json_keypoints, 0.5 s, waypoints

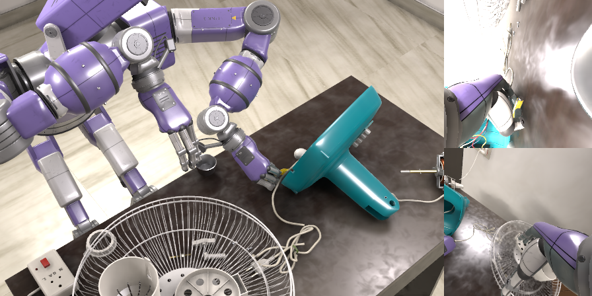R 489 43 285, 0 0 -100, 100 0 0, 96, tips 15 -12 123, 21 106 124, 4 106 125, -13 107 122. L 506 297 2, 20 64 -74, -95 30 0, 2, tips 17 -33 107, 18 -58 108, 6 -43 74, -10 -40 66. Camera 1203 -369 1143, -55 40 -73, 61 79 -3
{"right": {"points": [488.6, 43.4, 404.6, 430.8, 43.4, 284.5, 546.8, 43.4, 284.6], "thumb": [14.9, -12.0, 123.1], "index": [21.1, 105.6, 124.2], "middle": [3.9, 106.3, 125.3], "ring": [-12.6, 106.7, 121.6]}, "left": {"points": [481.8, 219.8, 91.0, 495.2, 300.0, 2.1, 516.6, 293.3, 2.1], "thumb": [17.4, -33.3, 106.8], "index": [18.3, -58.4, 108.3], "middle": [6.0, -43.1, 74.4], "ring": [-9.8, -40.2, 66.3]}}

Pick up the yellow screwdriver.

{"right": {"points": [488.7, 43.6, 404.5, 430.8, 43.6, 284.5, 546.8, 43.6, 284.6]}, "left": {"points": [481.3, 220.5, 90.0, 495.7, 300.4, 1.1, 514.8, 294.4, 1.0], "thumb": [17.6, -39.7, 103.2], "index": [19.2, -51.5, 104.3], "middle": [6.1, -43.2, 69.1], "ring": [-9.8, -40.2, 61.1]}}
